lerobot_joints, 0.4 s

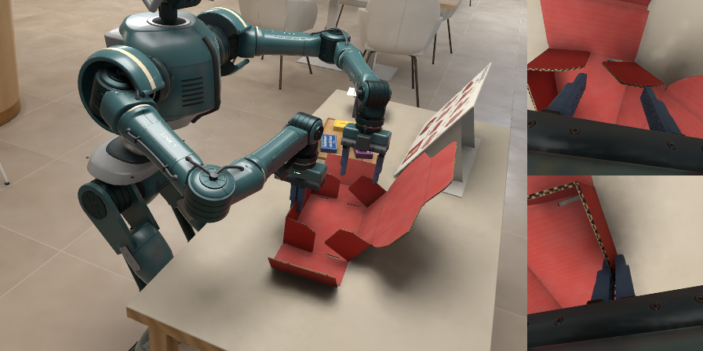R joints 71 22 -80 104 -107 96 -11, 402 -35 54, 0 1 -100, -100 0 0, 4. L joints 90 33 -93 90 -87 79 -33, 508 117 98, 3 -13 -99, 100 2 3, 73. Torso joints 331. Base. Camera 709 -992 746, -33 79 -52, 90 42 7
{"right_j1.pos": 70.7, "right_j2.pos": 22.1, "right_j3.pos": -79.8, "right_j4.pos": 104.1, "right_j5.pos": -106.6, "right_j6.pos": 96.1, "right_j7.pos": -10.6, "right_grip.pos": 3, "left_j1.pos": 89.5, "left_j2.pos": 33.4, "left_j3.pos": -93.4, "left_j4.pos": 89.6, "left_j5.pos": -87.4, "left_j6.pos": 79.0, "left_j7.pos": -33.1, "left_grip.pos": 66, "t1.pos": 331.1, "forward.pos": 0.0, "left.pos": 0.0, "turn_left.pos": 0.0}

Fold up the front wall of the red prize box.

{"right_j1.pos": 70.4, "right_j2.pos": 22.0, "right_j3.pos": -80.1, "right_j4.pos": 103.9, "right_j5.pos": -106.9, "right_j6.pos": 95.7, "right_j7.pos": -10.3, "right_grip.pos": 0, "left_j1.pos": 87.5, "left_j2.pos": 36.6, "left_j3.pos": -93.2, "left_j4.pos": 94.7, "left_j5.pos": -86.6, "left_j6.pos": 77.2, "left_j7.pos": -31.7, "left_grip.pos": 64, "t1.pos": 330.4, "forward.pos": -0.1, "left.pos": 0.0, "turn_left.pos": 0.0}
